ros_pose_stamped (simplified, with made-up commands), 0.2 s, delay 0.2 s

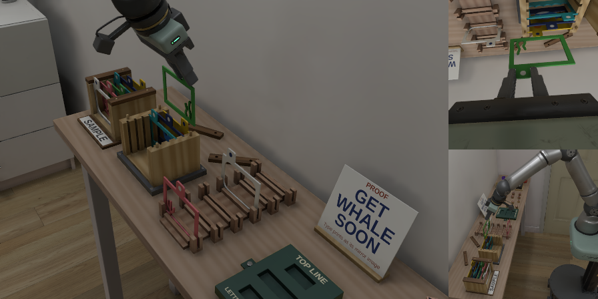R 650 153 241, 47 0 -88, -1 100 0, 24. Camera 253 -512 612, 49 66 -57, 82 -58 2
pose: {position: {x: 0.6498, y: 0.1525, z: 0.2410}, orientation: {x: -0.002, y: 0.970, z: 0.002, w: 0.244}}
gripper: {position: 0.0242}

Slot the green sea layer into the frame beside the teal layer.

pose: {position: {x: 0.6164, y: 0.1917, z: 0.2310}, orientation: {x: 0.002, y: 0.970, z: 0.001, w: 0.244}}
gripper: {position: 0.0155}
